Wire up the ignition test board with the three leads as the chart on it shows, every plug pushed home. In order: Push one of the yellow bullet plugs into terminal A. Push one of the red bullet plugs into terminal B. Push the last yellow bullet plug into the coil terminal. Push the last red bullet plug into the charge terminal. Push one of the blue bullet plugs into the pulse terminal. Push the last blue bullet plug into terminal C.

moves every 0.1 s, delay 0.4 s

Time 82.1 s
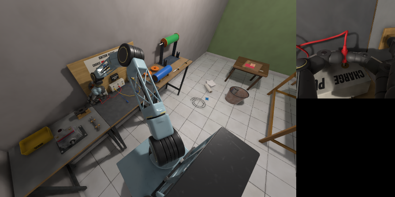C549 R373695411477596484433472431004t500483658i530595677m500511660r470595677e475564380

hold
R499499501501498500500
R499499500501497501500
R498499501501497501500
R498499502
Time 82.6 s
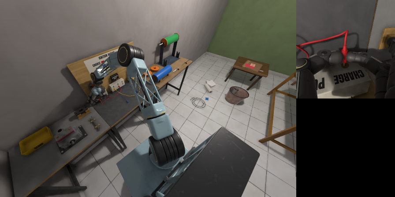C549 R373695411477596484433472431004t500484658i530595677m500511660r470595677e475564380

R496499504t500516491i500499500m500473479
R496499504t500518489m500470476
R497499503
hold
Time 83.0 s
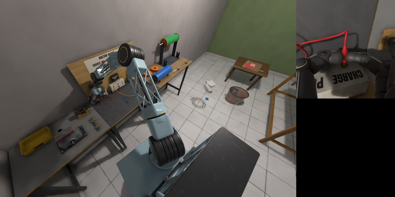C549 R373695411476596484435472429004t500484658i530595677m500511660r470595677e475564380

Ri500501500
hold
hold
hold
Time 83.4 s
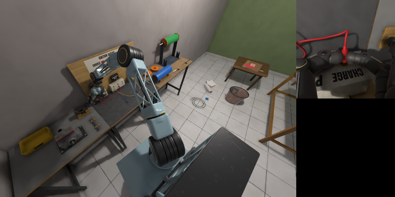C549 R371695412477596484436472429004t500484658i530594677m500511660r470595677e474565380

Rt500515491m500474480
Rt500507497m500488493
R501500500t500499500m500499500
Rm500501500
Rt500499500
R501501499t500499500m500501500
R501501498t500497500m500502500
R502501498501500501500t500493500i500507496m500508500r500507497
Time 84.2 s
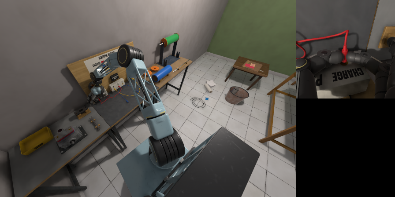C549 R371695412477596484436472429004t500484658i530595677m500511660r470595677e474565380

R503502497502500502500t500492500i500517491m500509499r500517491
R504502495503501503500t500495500i500517490m500506500r500523486
R505502494504502504500t500500499i500516490m500502500r500519487
R506502493504502505500t500502500i500513490r500512491
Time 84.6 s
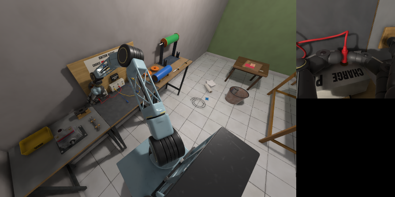C549 R371695412476596484436472429009t500481658i530595677m500513661r470595677e474565380

R506503493503501504500i500512490m500499500r500509493
R505502495503501503500i500509493
Rt500501500
Rr500501498
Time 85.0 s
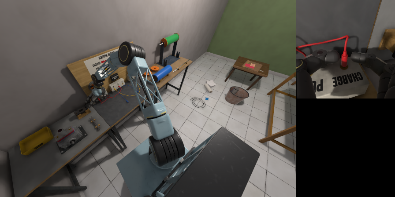C549 R373696410472595489436473428021t500476658i530614666m500520660r470617663e477562379

Rr500502498
Rt500503500m500496500
Rt500505500m500495500
R500500500m500495500
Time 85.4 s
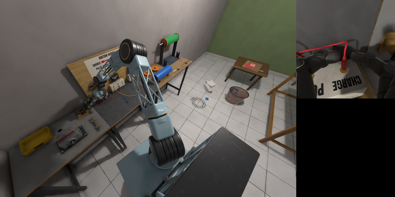C549 R375696409468594493436473428019t500478658i530625657m500520660r470623659e479558378

Rt500504500m500495500
Rt500504500m500495500
Rm500495500
Rt500504500m500495500
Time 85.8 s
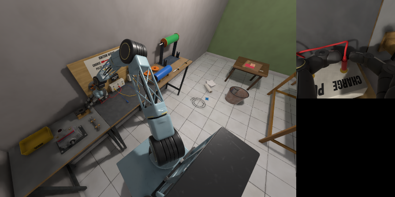C549 R375697409468594493436473428012t500481658i530624657m500516660r470622660e479558378

Rt500500499m500499499
Rt500507495i500498502m500488492r500501499
Rt500515490i500495505m500477484r500497502
Rt500519487i500492507m500470478r500493505
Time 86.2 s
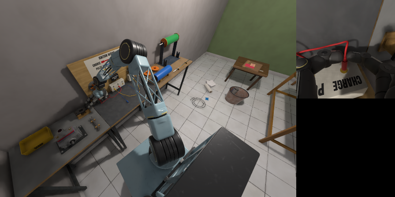C549 R375697409468594493436473428004t500484658i530624657m500511661r470622660e479558378

Rt500518489i500492507r500492506
Ri500492506m500472480r500495504
Ri500492506r500498501
R498500502i500493505
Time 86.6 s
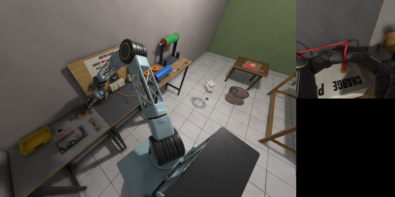C549 R375697409468594492436473428000t500486657i530621660m500509659r470618663e479558378

R496500503i500493505r500499500
R494500505i500496503r500495503
R493499507r500493504
R491499508
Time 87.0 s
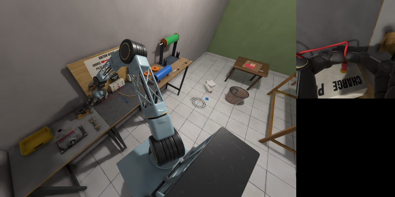C549 R375697409468594492436473428000t500486656i530612667m500509659r470609670e479558378

R491499507r500495503
R491498508i500501499r500496502
hold
hold
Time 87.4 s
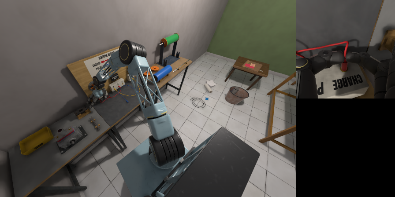C549 R373697410468595492436473428000t500486656i530607671m500509659r470604672e478559379

R493499506i500504497r500499500
R495499505t500511493i500504497m500481487r500506496
R496499503t500499499i500513491m500499497r500516490
R497500502t500490502i500522483m500512501r500521486
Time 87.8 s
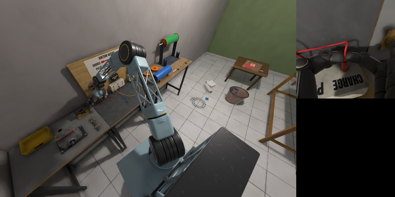C549 R373697411468594492436473428000t500486656i530605672m500509659r470599675e477560379

R498500502t500489503i500520484m500514502r500516489
R500500500t500488503i500511490m500515503r500512490
Rt500494501m500507501r500508494
Rt500498499i500503497m500502500
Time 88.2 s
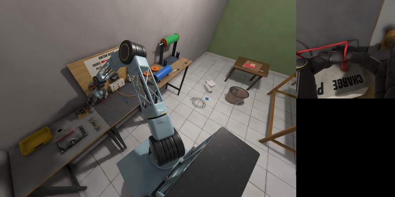C549 R373697410468594493436473428001t500486656i530605672m500509658r470604672e478560379

Rt500501499i500506495m500499500
hold
Ri500504497m500499500
Ri500503497
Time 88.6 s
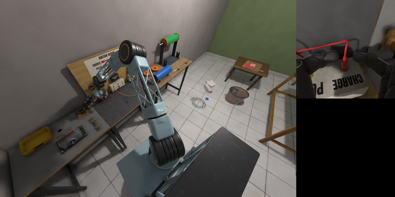C549 R373697410468594493436473428027t500474658i530619662m500524660r470624657e478560379

R501499500
R504491500
R508483499500501500500
R516479497500508500500
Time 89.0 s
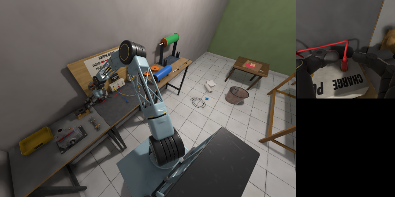C549 R373697410468594492436473428025t500475658i530623659m500523660r470625657e478560379

R523480493501515499500
R527482489501522499500
R529486487502527498500
R530489489502529497500
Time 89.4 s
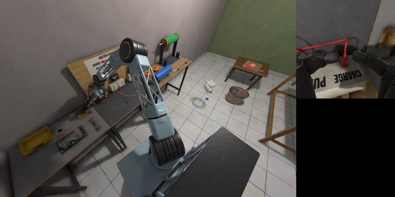C549 R375693410468594493435473429025t500475658i530624657m500523660r470625657e480557377

R527490491501529497500
R525492495501529497500
R523494497501529496500
R520495498501528496500
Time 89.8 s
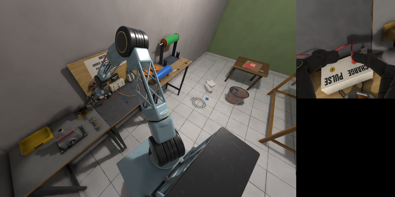C549 R387686406469595506415475454025t500475658i530625657m500523660r470625657e481541364

R518496500500528496500
R518497503500528496500
R517498504500529496500
R516498505500529496500
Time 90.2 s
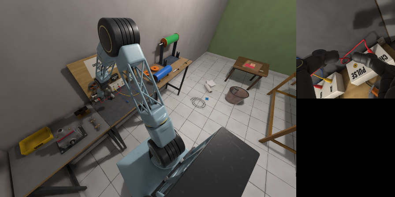C549 R397683405478596518403479493025t500475658i530625657m500523660r470625657e473530346

R516499505499529496500
R516499506499529497500
R517499505499529497500
R517499505498529497500
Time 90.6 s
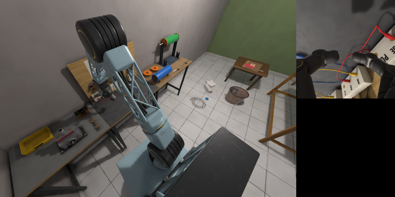C549 R405681406491597524407483534025t500475658i530625657m500523660r470625657e464528333

R516499506498529497500
R517499506498529497500
R517499506498529497500
R517498506497529498500
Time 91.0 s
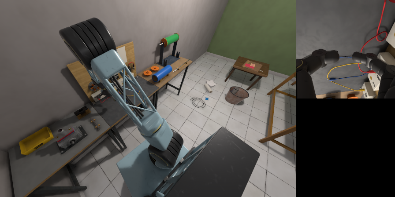C549 R413681408505597523429487569025t500475658i530625657m500523660r470625657e456529327

R518499506497529499500e489511505
R518499506497529499500
R517499505497529499500
R518501506497529499500
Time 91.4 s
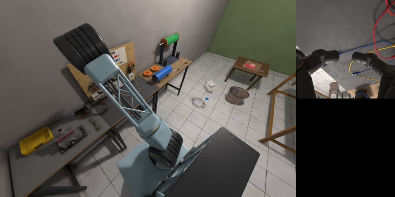C549 R420680410517597516464491593025t500475658i530625657m500523660r470625657e450533326

R519502507497529500500
R520506506497529500500
R520510507497529501500
R522517507497529501500
